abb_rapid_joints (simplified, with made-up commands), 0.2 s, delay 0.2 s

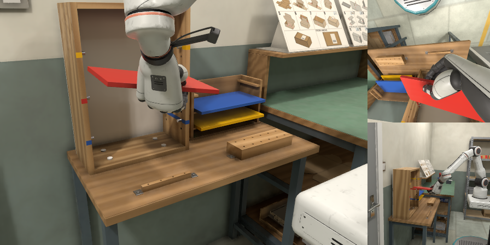R joints -40 19 112 -71 64 -78, 595 152 285, 73 -66 -19, -9 18 -98, 5, tips 21 54 176, 31 81 177, 6 79 177, -17 77 172, -38 78 155. Torso joints 515. Base. Camera -87 561 480, 80 -49 -35, -52 -85 0
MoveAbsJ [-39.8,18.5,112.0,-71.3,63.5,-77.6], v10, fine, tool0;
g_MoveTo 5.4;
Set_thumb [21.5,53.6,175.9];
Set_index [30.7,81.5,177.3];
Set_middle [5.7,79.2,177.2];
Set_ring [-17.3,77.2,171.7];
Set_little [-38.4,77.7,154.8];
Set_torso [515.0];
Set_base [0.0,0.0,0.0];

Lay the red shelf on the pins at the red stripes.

MoveAbsJ [-37.8,20.1,108.2,-67.1,63.8,-84.0], v100, fine, tool0;
g_MoveTo 0.0;
Set_thumb [27.9,94.5,156.0];
Set_index [29.1,64.5,171.0];
Set_middle [6.8,66.4,171.7];
Set_ring [-16.1,68.0,167.5];
Set_little [-38.8,78.2,154.3];
Set_base [0.1,0.0,0.0];
